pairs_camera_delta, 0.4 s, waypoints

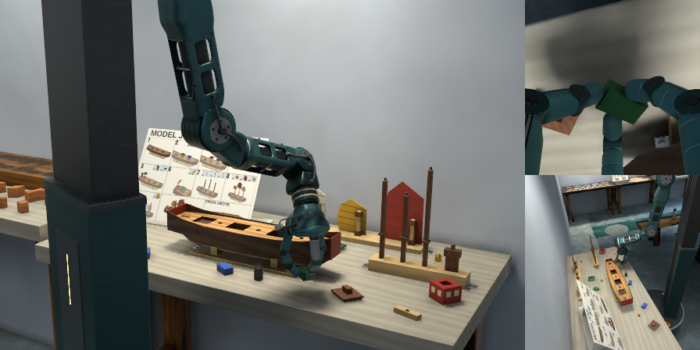R 100 217 1555, 0 97 24, -30 -23 92, 25, tips 0 -19 151, 19 11 152, -19 11 152. Base. Camera 1377, 0 -97 -24

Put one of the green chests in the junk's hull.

position x=-21 y=-55 z=+21 rotation rx=+0.0 ry=-25.1 rz=-6.2 grip=-14 thumb thumb_x=+0 thumb_y=+0 thumb_z=+0 index index_x=-5 index_y=-3 index_z=-2 middle middle_x=+5 middle_y=-3 middle_z=-2 | base forward=+0 left=+0 turn_left=+0.0
